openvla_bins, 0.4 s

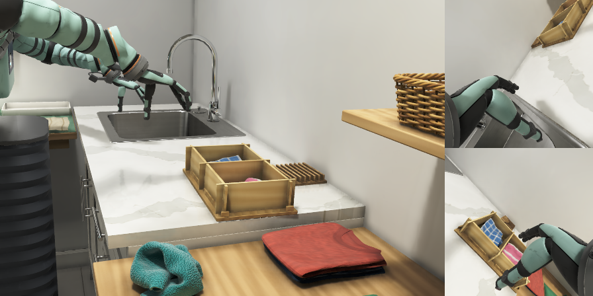R -133 -89 1154, 15 93 34, 93 -25 28, 81, tips 12 -10 103, 18 88 105, 3 89 106. L -303 -140 1651, 17 95 25, -98 14 10, 81, tips 12 10 103, 18 -89 104, 4 -90 105. Base. Camera 443, 3 -96 -27

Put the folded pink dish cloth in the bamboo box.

128 128 128 128 128 128 255 128 128 128 128 128 128 128 128 128 127 127 129 128 128 128 255 128 128 128 128 128 128 128 128 128 128 128 128
